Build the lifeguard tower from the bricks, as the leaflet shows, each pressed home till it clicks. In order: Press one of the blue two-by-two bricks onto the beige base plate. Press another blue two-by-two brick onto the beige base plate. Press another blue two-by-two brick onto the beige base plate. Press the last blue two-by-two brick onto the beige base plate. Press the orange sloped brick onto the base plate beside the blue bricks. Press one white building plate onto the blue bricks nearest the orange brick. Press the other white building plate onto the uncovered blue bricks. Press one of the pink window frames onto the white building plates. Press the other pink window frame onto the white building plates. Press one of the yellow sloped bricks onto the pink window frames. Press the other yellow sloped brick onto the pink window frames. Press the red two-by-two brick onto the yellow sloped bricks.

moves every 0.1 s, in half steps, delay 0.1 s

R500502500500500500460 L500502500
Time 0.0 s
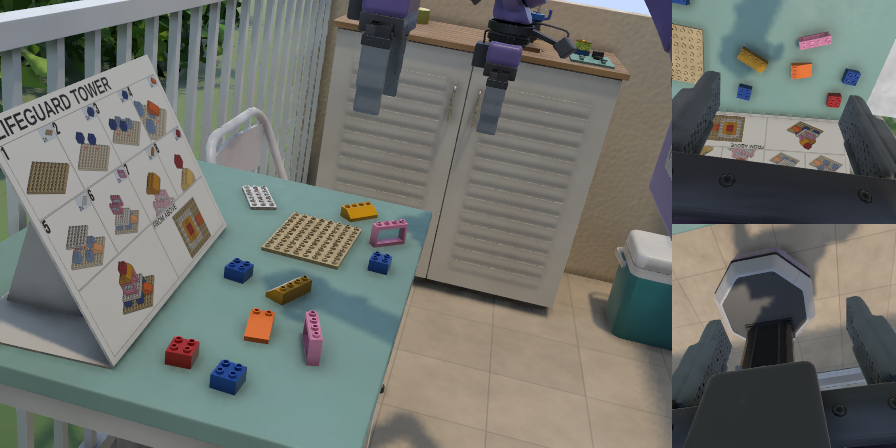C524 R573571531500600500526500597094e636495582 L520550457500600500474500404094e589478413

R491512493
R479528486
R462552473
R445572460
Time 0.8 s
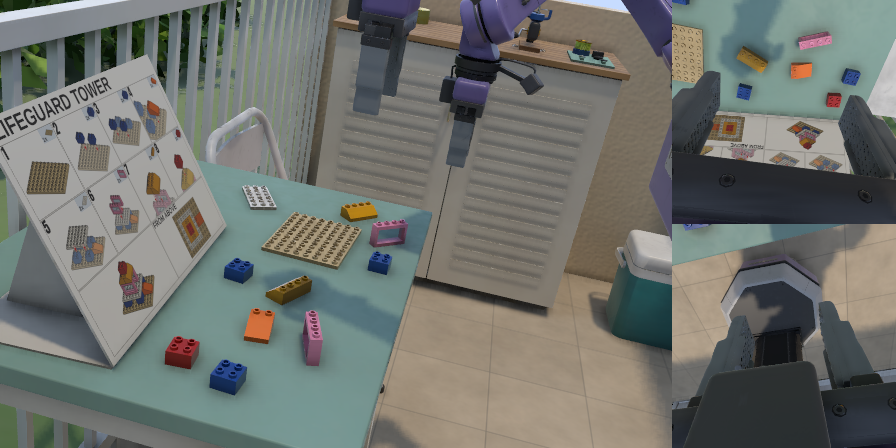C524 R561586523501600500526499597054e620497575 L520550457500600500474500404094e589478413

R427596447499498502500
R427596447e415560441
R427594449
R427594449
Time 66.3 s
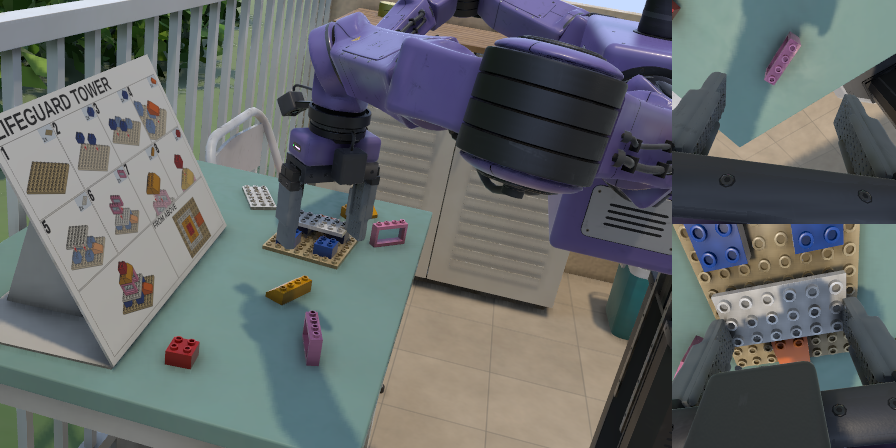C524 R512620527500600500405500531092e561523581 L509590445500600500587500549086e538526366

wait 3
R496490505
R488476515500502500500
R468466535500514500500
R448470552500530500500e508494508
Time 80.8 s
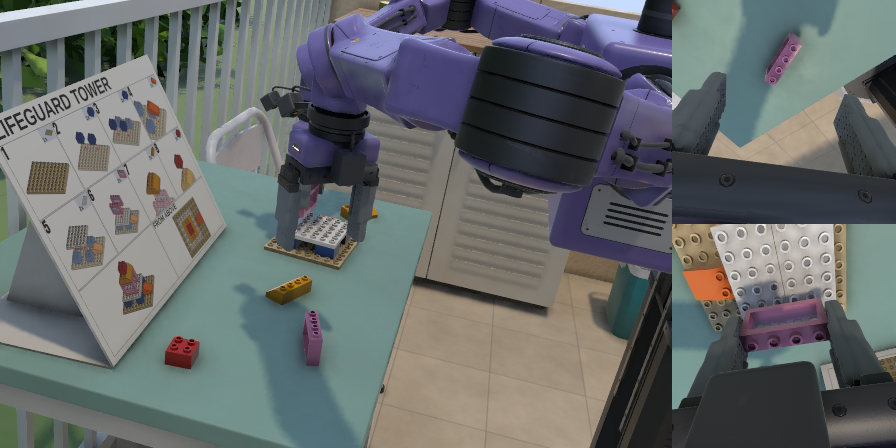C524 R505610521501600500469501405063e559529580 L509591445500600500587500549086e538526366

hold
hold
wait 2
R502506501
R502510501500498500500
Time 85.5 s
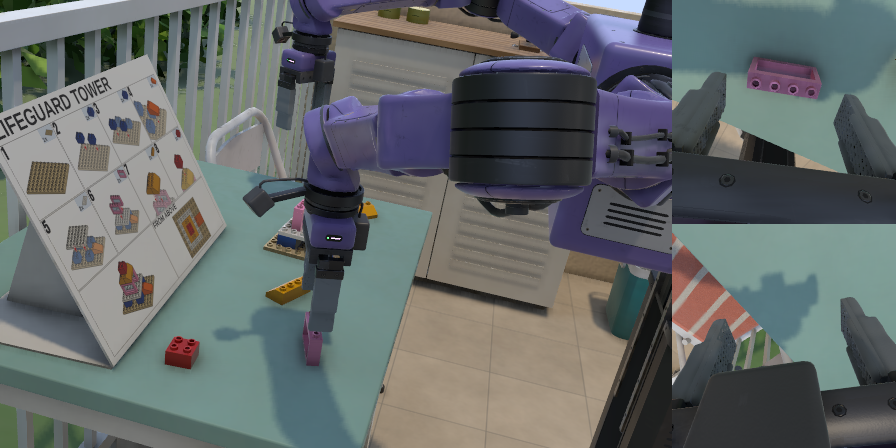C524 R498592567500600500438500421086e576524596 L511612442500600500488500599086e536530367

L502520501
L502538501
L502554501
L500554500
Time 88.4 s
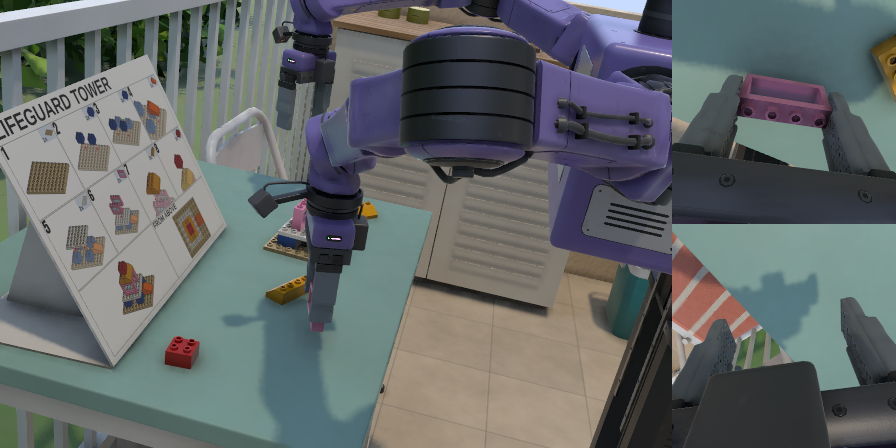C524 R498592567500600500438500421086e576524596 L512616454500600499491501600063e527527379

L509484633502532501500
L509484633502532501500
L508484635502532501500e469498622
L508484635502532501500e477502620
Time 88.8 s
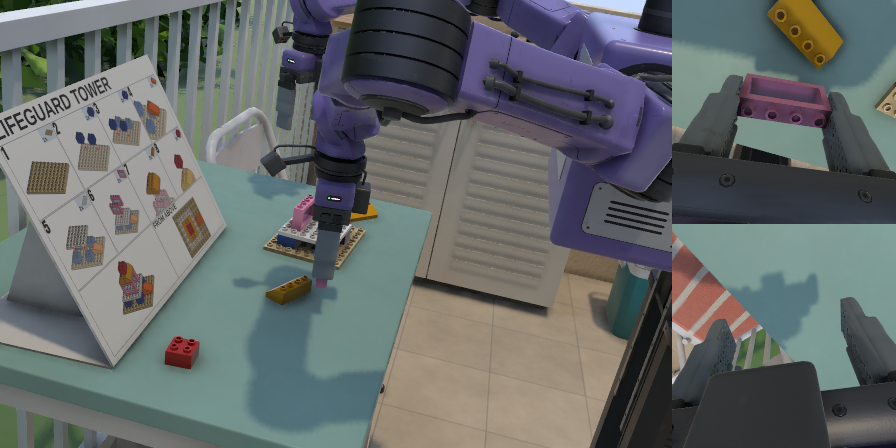C524 R498592567500600500438500421086e576523596 L513612475500600499508501600063e518524399

L508484635502532501500e484512618
L508484635502528501500
L508486631502522501500
L507496618502514501500
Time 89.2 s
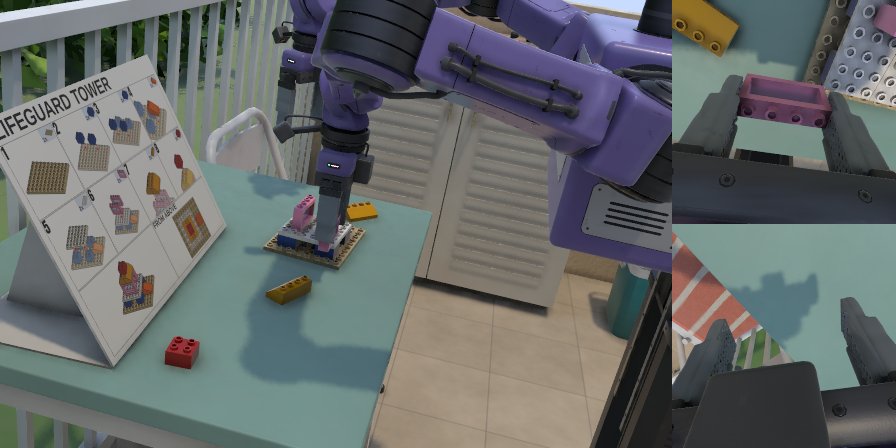C524 R498592567500600500438500421086e576524596 L515609498500600499525501597063e514525420

L506506599
L503518565
L501522535e503522534
L497518512
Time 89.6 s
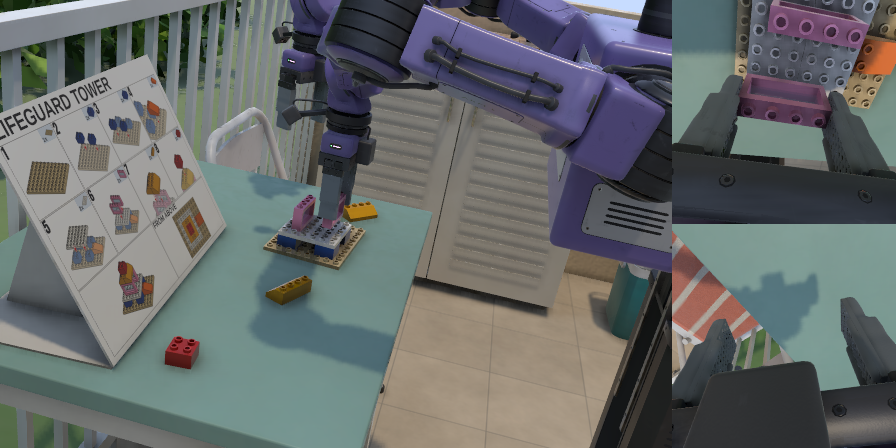C524 R498592567500600500438500421086e576524596 L516609515500600499531501595063e516527436

L497512503
hold
hold
hold
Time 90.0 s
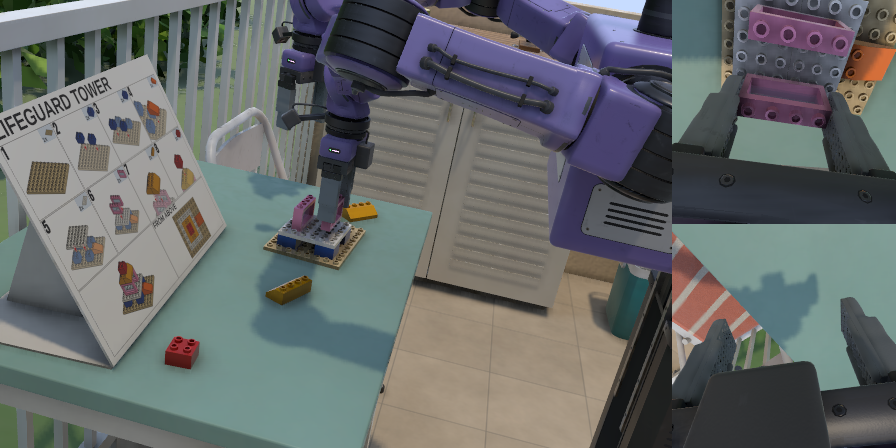C524 R498592567500600500438500421086e576524596 L516611517500600500531500595063e516529438

hold
L500504500
L502506501
L501510502
L501512502
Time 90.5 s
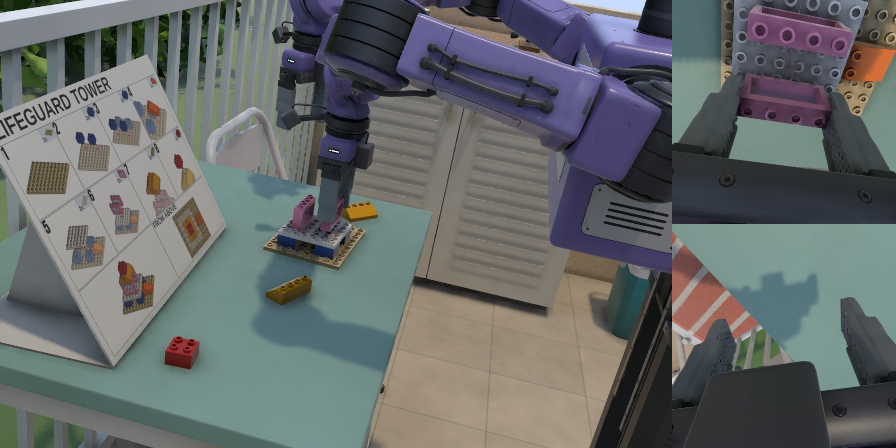C524 R498592567500600500438500421086e576524596 L516612517500600500531500595063e516529438

L500514500
L500514500
L500514500
L500514500
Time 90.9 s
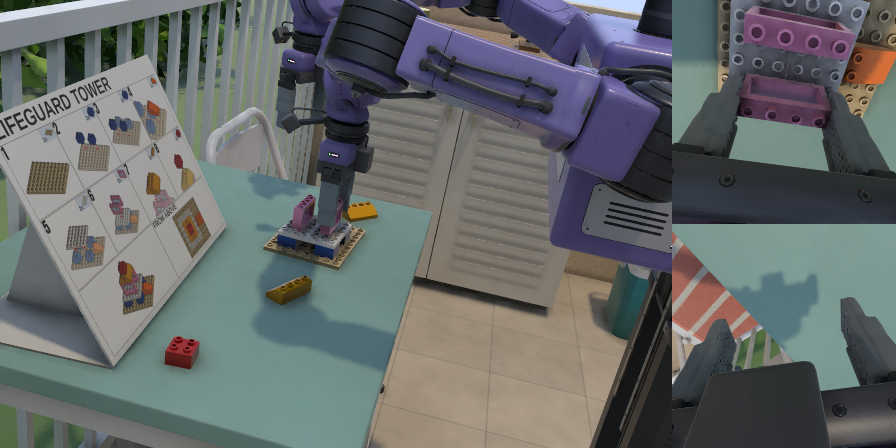C524 R498592567500600500438500421086e576524596 L516614517500600500531500595063e516530438

L500516500
L500518500
L500522500
L500524500
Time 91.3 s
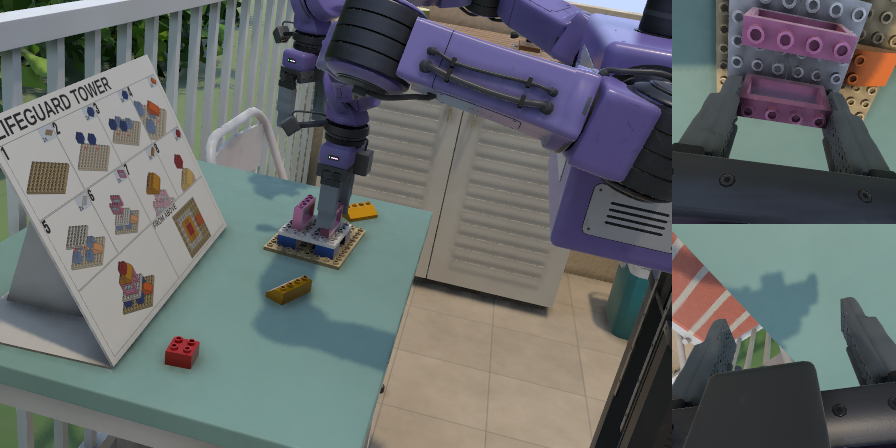C524 R499591567500600500438500421086e576524596 L516615517499600500531500595063e516531439

L500526500
L500530500
L498504501
L500504500
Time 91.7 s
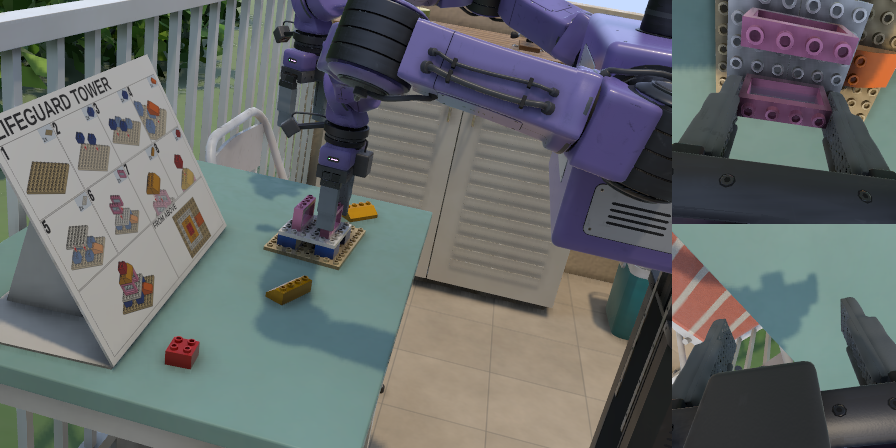C524 R499591567500600500438500421086e576524596 L516615517499600500531500595063e516531439

hold
hold
hold
hold
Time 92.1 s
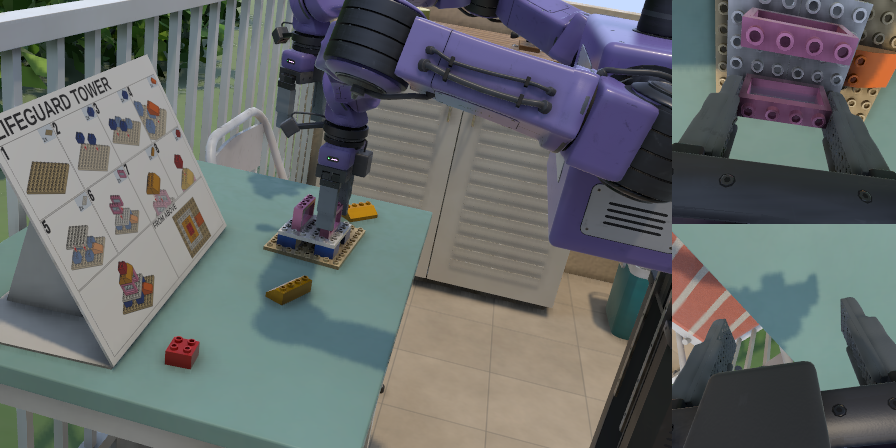C524 R498592567500600500438500421086e576524596 L516615518500600500531500595063e516530439

hold
L501504498500500500511
hold
hold
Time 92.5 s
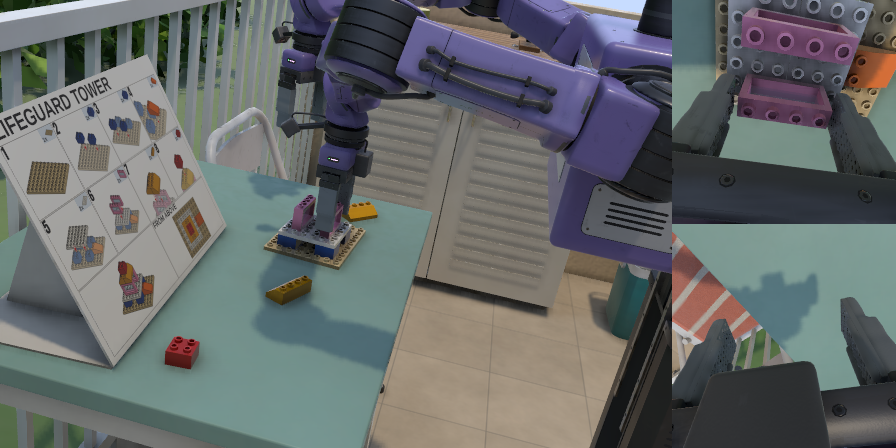C524 R498592567500600500438500421086e576524596 L516615517500600500531500595074e516530439

hold
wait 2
R519516493500502500500 L500482500
R537530485500504500500 L499460498
R565552476500512500500 L492432485
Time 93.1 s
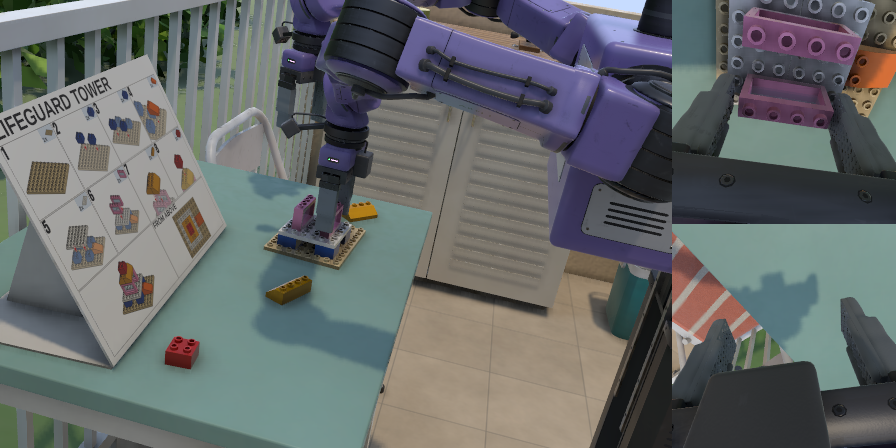C524 R499592567500600500438500421086e576524596 L516615517500600500531500595074e516530439

R581564470500522500500 L485418465e499456452
R594574468500528500500 L469430433500498500500
R597576464500530500500e542520528 L455454407
R597576462500530500500e539522525 L446484388501494498500
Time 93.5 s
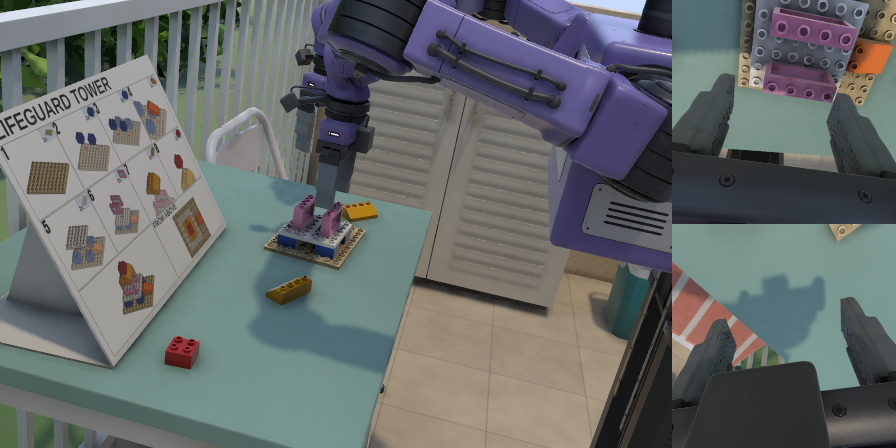C524 R511601563500600500431500428086e582525600 L514603513499600500531500595074e516523432

R593574463500528500500e535522522 L444504381501492498500
R579562470500522500500e530518519 L442514378498490499500
R562548478 L442518378498492499500
R537528487 L442518380498492499500
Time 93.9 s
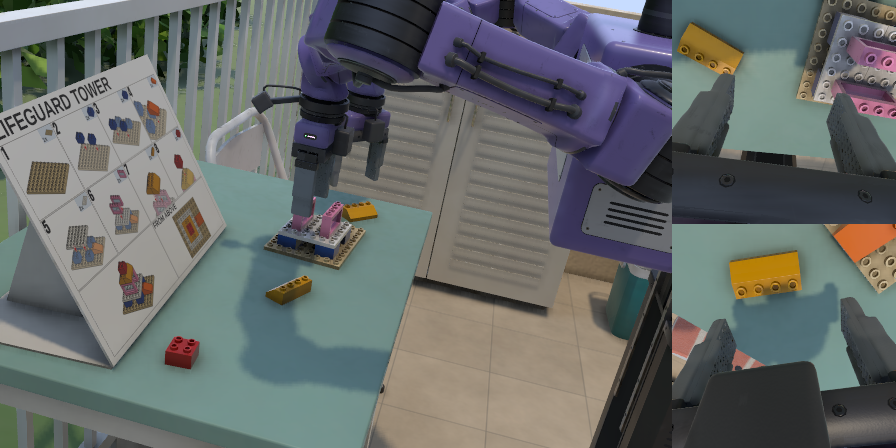C524 R526613557499600501420500440086e589529604 L505601494500600501527499596074e515522414

L442520380500492500500e519522400
R505506497 L444520381500490500500
L444520381498490499500
L444520381498492499500
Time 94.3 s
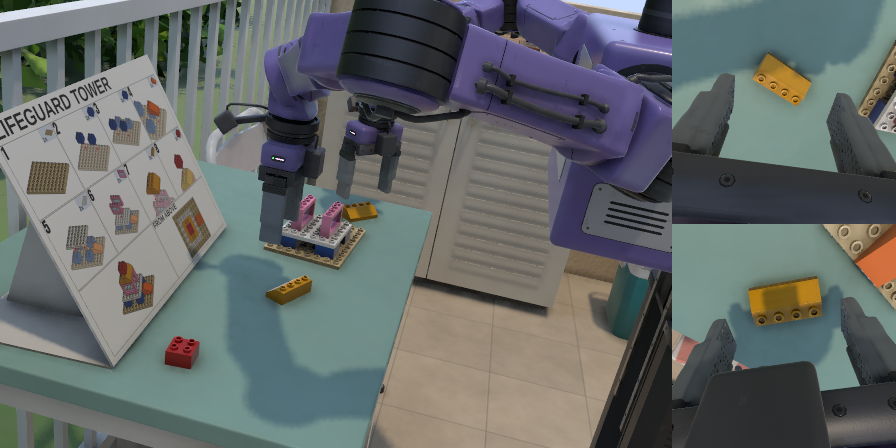C524 R531616555499600500419500442086e590530605 L495604474500600501523499597074e518525397

L444520381498492499500
L442520380500492500500e537524425
L442520380500490500500e538526431
L442518380e535526441
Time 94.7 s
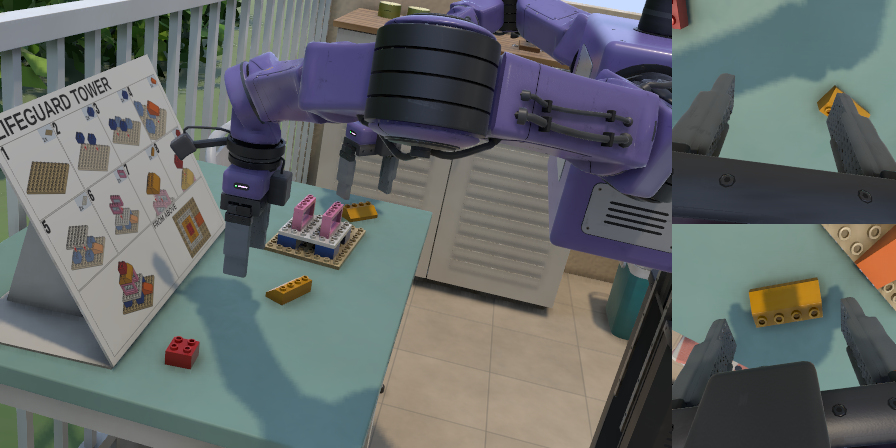C524 R531617555500600500419500442086e590530605 L485607455500600501518499598074e524528383

L446518386498494499500e532522451
L454514402
L464512426
L479508455
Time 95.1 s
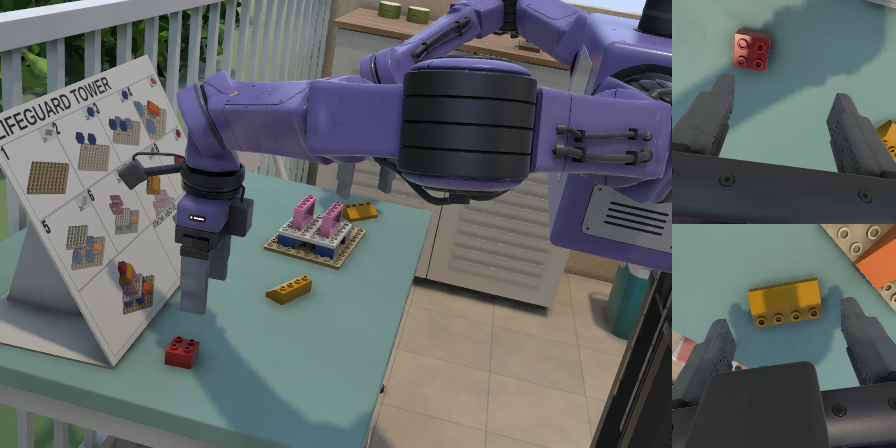C524 R531616555500600500419500442086e590530605 L476609435501600501514499599074e529532374

L489506478499500502500
hold
L500502500
hold
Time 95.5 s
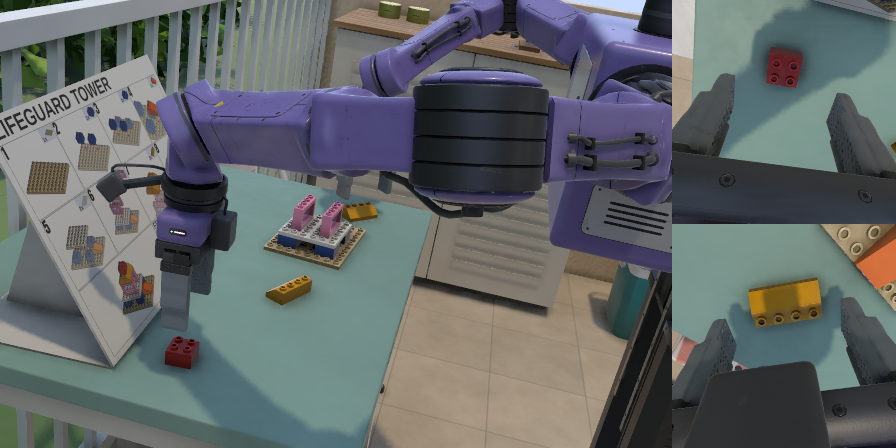C524 R531616555500600500419500442086e590530605 L473610430500600500514500599074e531533372

hold
R498520499
R498538499
R498552499
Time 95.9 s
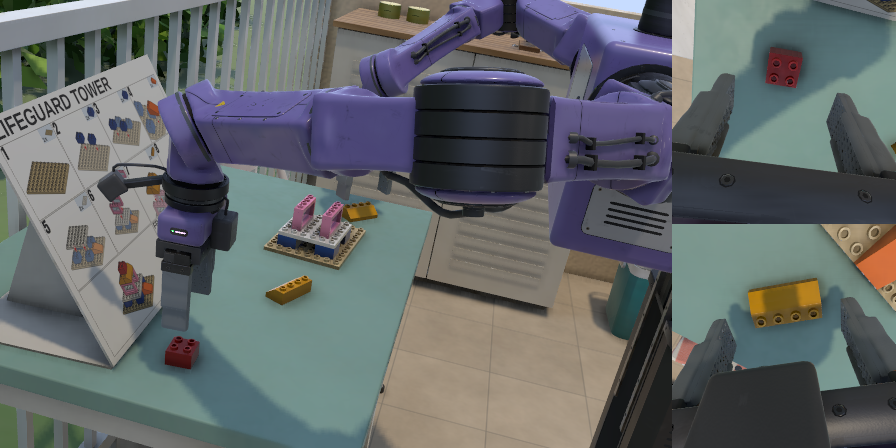C524 R531619555500600500419500442086e589531605 L473610430500600500514500599074e531533372

R498552499498500499500
R500544500
R500532500
R500520500
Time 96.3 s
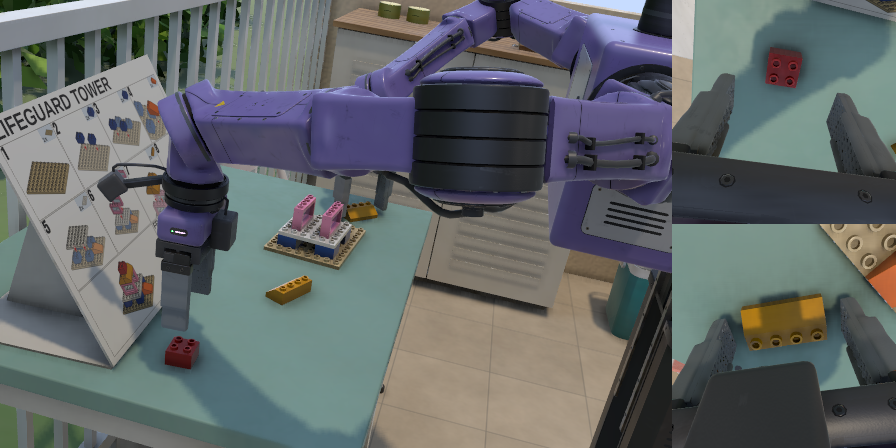C524 R530626555500600500419500442086e587533604 L473610430500600500514500599074e531533372

R500510500
hold
hold
hold
R500502500500500500460
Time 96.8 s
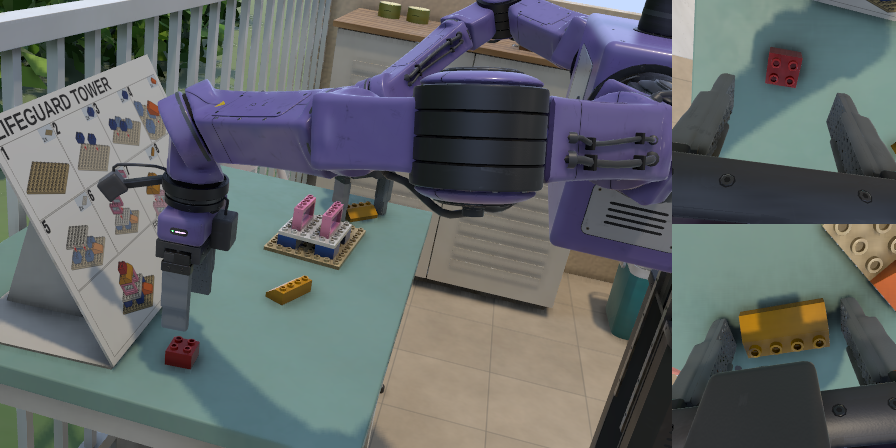C524 R530627555500600500419500442086e586533604 L473610430500600500514500599074e531533372

R500502500500500500460
R500502500500500500460
R500502500500500500490
R500502500500500500490
R500502500500500500490
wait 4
R502482501
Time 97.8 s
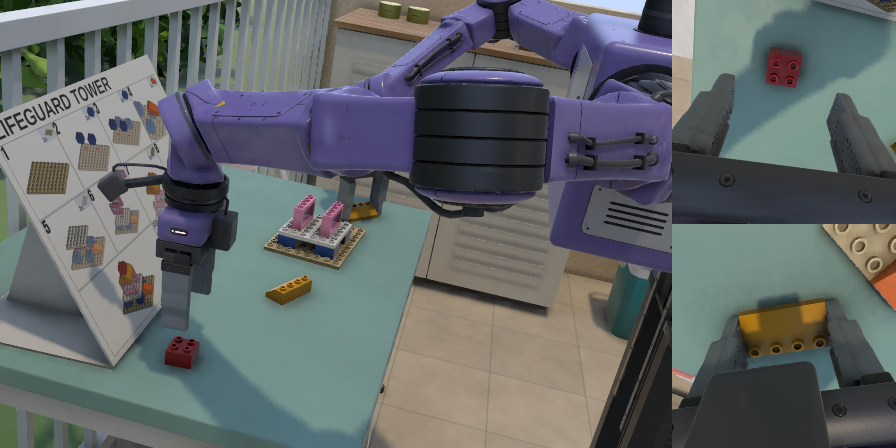C524 R530627555500600500419500442063e586533604 L473610430500600500514500599074e531533372

R501460498500502500500
R495430488500512500500e512472501
R486416475502526501500e500460494
R475418454500544500500e475456479
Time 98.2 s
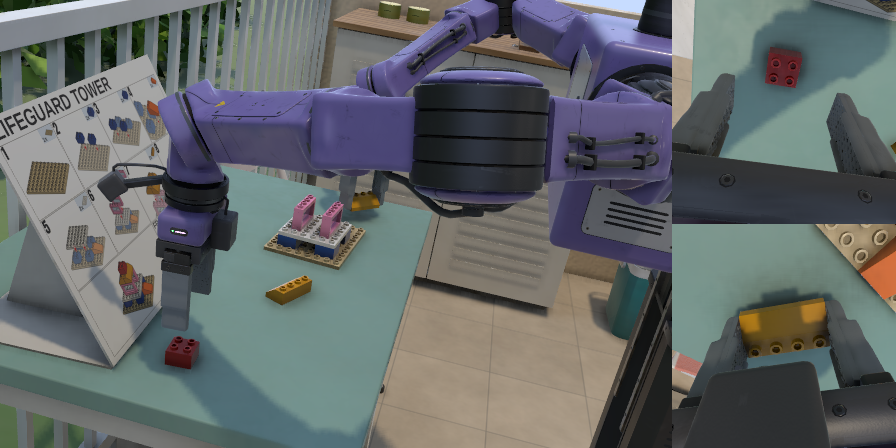C524 R530618554500600500416500446063e588530604 L474610430500600500514500599074e531533372

R464430434501558498500e450450463
R458448420501568498500
R454462413500572500500
R452472410500574500500
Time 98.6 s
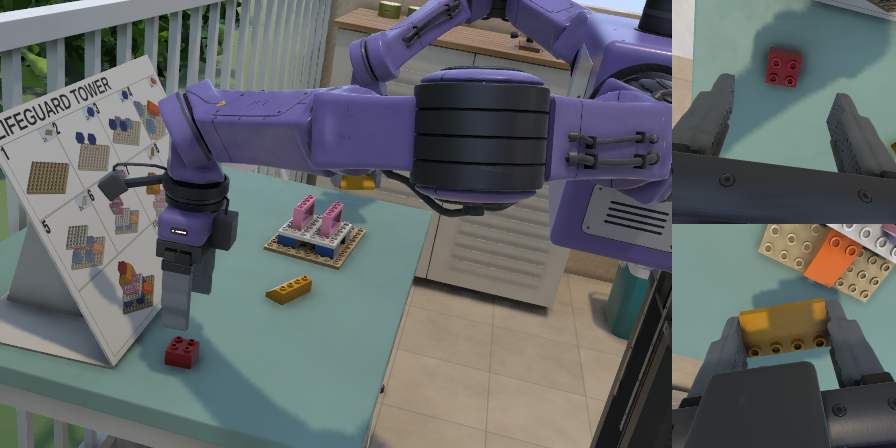C524 R524608544500600500403500474063e581524599 L473610430500600500514500599074e531533372

R451478408499574502500e429466427
R449482405500572500500
R450484403499564502500
R452492410499544502500
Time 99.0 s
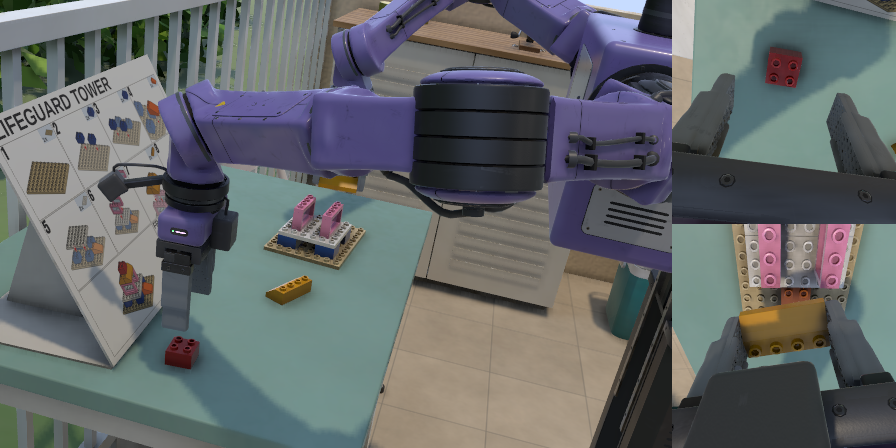C524 R516604529501600501401500516063e569517587 L473610430500600500514500599074e531533372

R459502422
R471514446498508499500
R485522471498502499500
hold
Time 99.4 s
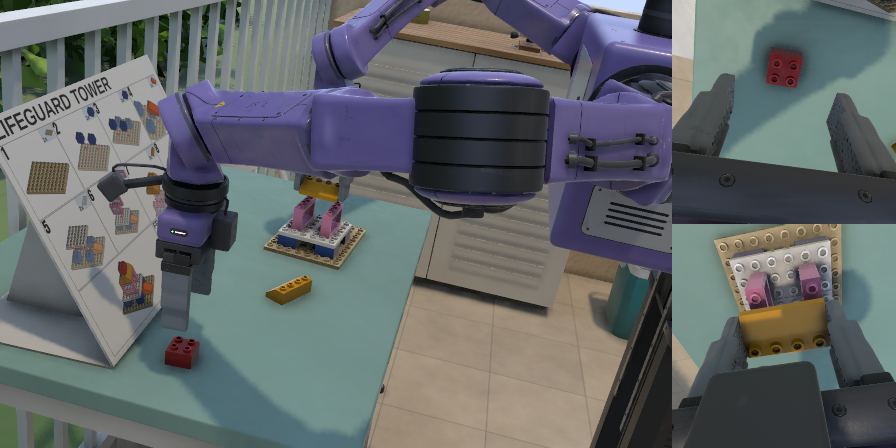C524 R509605516501600500405501530063e559515573 L473610430500600500514500599074e531533372

R500512500
hold
hold
R500502500
hold
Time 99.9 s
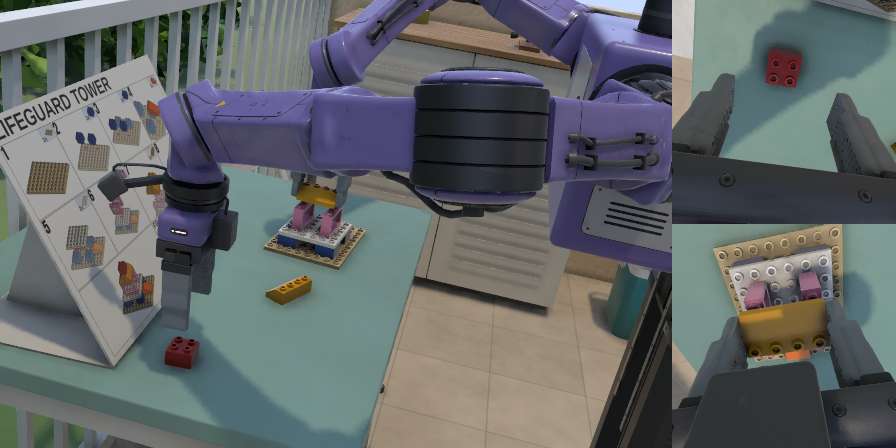C524 R509606516500600500405500530063e559516573 L473610430500600500514500599074e531533372

R500504500
R499506498
R499510498
R499512498
R500514500e497512503
